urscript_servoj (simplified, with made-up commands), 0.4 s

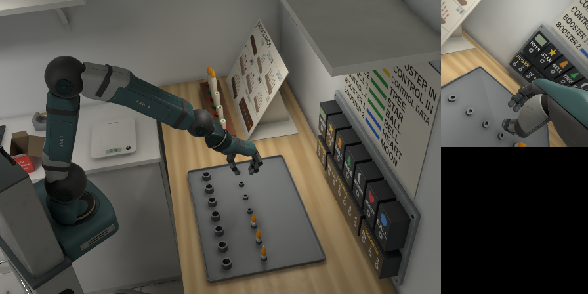R joints 35 9 119 15 1, 481 -279 132, 0 0 -100, 81 -58 0, 26, tips 15 27 124, 24 68 126, 7 67 125. Torso joints 568. Base. Camera -260 -1078 1131, 49 59 -64, 73 -68 -7
servoj([0.6155, 0.1565, 2.0844, 0.2540, 0.0105])
rq_move(187)
set_thumb([0.015, 0.027, 0.124])
set_index([0.024, 0.068, 0.126])
set_middle([0.007, 0.067, 0.125])
set_torso([0.568])
set_base([0.000, 0.000, 0.0000])

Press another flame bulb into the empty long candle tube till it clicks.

servoj([0.8009, 0.2497, 2.0810, 0.1641, -0.0049])
set_thumb([0.016, 0.026, 0.124])
set_base([0.000, 0.000, -0.0004])
